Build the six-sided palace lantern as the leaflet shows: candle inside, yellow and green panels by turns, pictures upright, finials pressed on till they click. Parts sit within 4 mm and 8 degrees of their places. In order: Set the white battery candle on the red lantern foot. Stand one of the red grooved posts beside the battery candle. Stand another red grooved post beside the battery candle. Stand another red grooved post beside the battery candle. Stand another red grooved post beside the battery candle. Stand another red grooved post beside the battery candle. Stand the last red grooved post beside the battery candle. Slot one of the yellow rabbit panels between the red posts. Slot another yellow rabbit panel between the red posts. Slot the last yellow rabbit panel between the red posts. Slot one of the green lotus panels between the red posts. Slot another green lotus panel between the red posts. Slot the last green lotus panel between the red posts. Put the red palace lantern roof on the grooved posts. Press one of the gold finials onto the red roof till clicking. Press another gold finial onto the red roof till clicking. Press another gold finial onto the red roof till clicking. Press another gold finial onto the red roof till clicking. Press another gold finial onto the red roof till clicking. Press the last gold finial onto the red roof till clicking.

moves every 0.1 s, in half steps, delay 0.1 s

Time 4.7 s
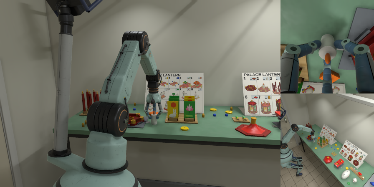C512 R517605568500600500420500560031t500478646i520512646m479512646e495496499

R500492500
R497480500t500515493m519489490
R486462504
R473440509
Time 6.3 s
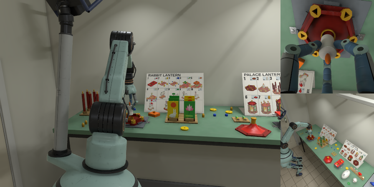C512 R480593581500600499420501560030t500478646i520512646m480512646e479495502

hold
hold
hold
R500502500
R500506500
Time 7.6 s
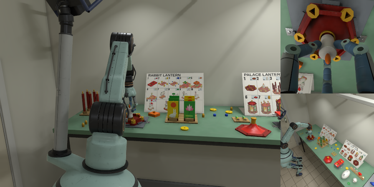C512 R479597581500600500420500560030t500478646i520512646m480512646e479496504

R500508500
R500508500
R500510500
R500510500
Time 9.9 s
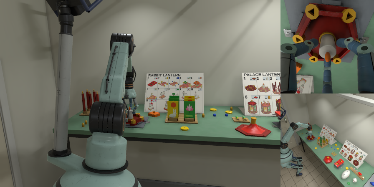C512 R480598581500600500420500560045t500470646i526515646m474516646e479497504

R500408500
R500400500
R502404501
R502420501
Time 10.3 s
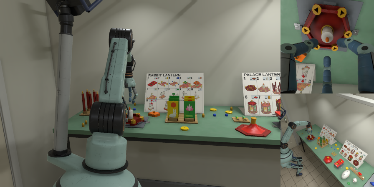C512 R479579581500600500420500560045t500470646i527516646m473515646e479491498

R500438500
R500456500
R500478500
R499490502
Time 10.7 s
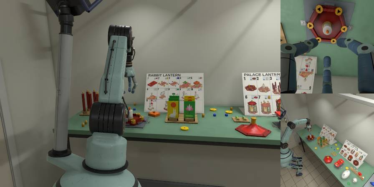C512 R479565581500600500420500560045t500470646i527516646m473515646e478489496

hold
R500500500
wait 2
B500501501
B502504503
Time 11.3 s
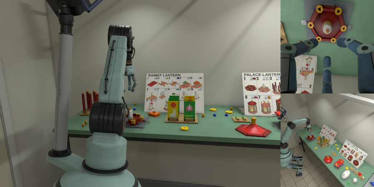C512 R479564581500600500420500560045t500470646i527516646m473515646e478489496

B504508507
B506513511
B507518515
B509522519
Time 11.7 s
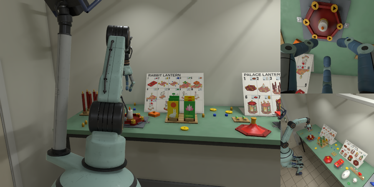C512 R474564585500600500418500558045t500470646i527516646m473515646e476489499

B511525521
B512529524
B513532526
B513534528
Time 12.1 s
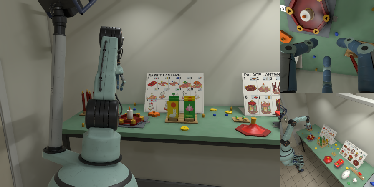C512 R458564596500600500415500552045t500470646i527516646m473515646e466489509

B514536530
B515537531
B515537532
B515538532
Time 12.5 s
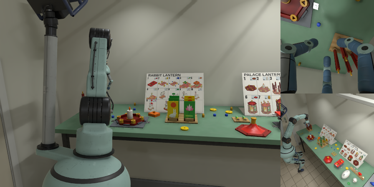C512 R432564609500600500410500543045t500470646i527516646m473515646e447489525

B515538532
B515536530
B515535529
B514533528
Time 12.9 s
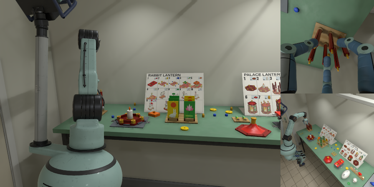C512 R410564618500600500406500535045t500470646i527516646m473515646e434489534

B512531526
B511528524
B510524520
B509520517
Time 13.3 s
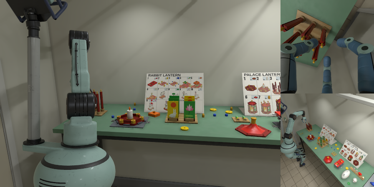C512 R389564625501600500404501528045t500470646i527516646m473515646e420489543

B507516514
B505512510
B503507506
hold
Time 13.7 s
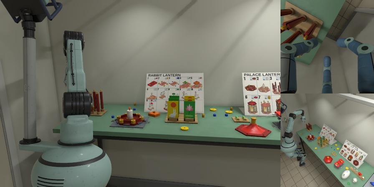C512 R379564627500600500403501524045t500470646i527516646m473515646e411489548

hold
hold
hold
hold
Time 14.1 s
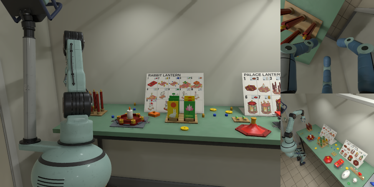C512 R379564627500600500403500524045t500470646i527516646m473515646e411489548

R512498501
R526492503
R549486505
R572480508
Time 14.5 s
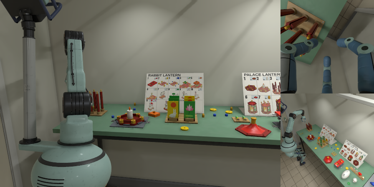C512 R382563628500600500403500524045t500470646i527516646m473515646e412489548

R591474510500498500500
R597474510
R592476509
R579478509
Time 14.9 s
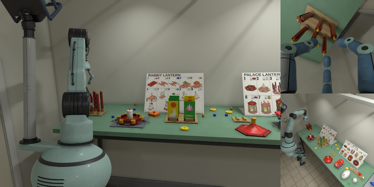C512 R402557630500600500403500523045t500470646i527516646m473515646e419486546

R561482507
R542488505
R523494503
R512498501
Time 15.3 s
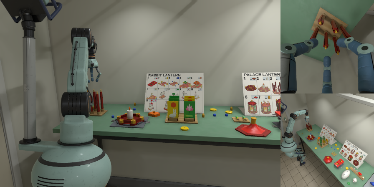C512 R414554631500600500403500523045t500470646i527516646m473515646e423486545

hold
R500500500500498500500
hold
hold
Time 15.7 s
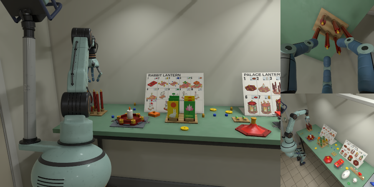C512 R415554631500600500403500522045t500470646i527516646m473515646e424486545

R505508504500506500500
R510516510500512500500
R515524517500522500500
R518528519500532500500
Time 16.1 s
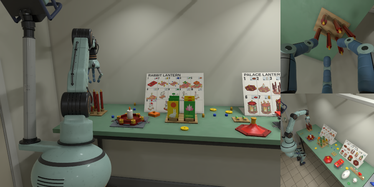C512 R416556632500600500404500529045t500470646i527516646m473515646e424486546

R518530519500536500500
R519530518500536500500
R518530519500534500500
R518530519501532498500
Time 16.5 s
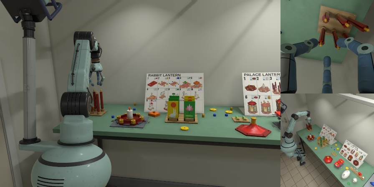C512 R420563636500600499415500553045t500470646i527516646m473515646e425490550

R518528516501526498500
R514522514500518500500
R510514510500510500500
R505508507
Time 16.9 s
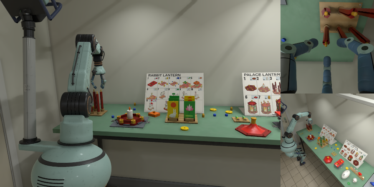C512 R424568640500600499426500567045t500470646i527516646m473515646e426493554

hold
hold
hold
R500508500500508500500t500504500i497498500m503498500
R503516500500516500500
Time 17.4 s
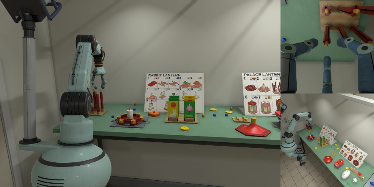C512 R424569641500600500426500568045t500470646i527516646m474515646e426494555

R503526500500514500500t500504500i497498500m503498500
R502534501500508500500t500504500i497498500m503498500
R500534500500504500500t500504500i497498500m503498500
R500530500t500504500i497498500m503498500
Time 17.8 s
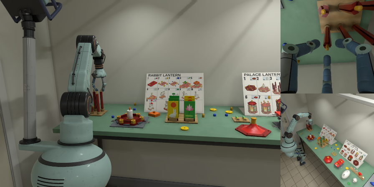C512 R425574641500600499432500574037t500475646i523514646m477513646e427495556

R500522500t500504500i497498500m504498500
R500514500t500504500i497498500
Rt500504500i497498500m504498500
Rt500504500i497498500m504498500
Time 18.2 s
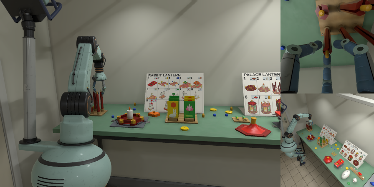C512 R425579641500600500433500574026t500481646i519511646m481510646e427496557

Rt500504500i497498500
Rt500504500i496498500m504498500
Rt500504500i501501500
R500498500t500504500m504498500
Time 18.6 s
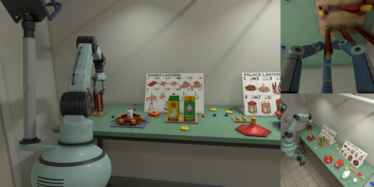C512 R425579641500600500433500574018t500485646i516509646m485509646e427496557

R500490500t500502499i496498499m503498499
R500476500t500504497i490494496m506496496
R502454497t500505497i488493495m507496495
R508438493i491495496
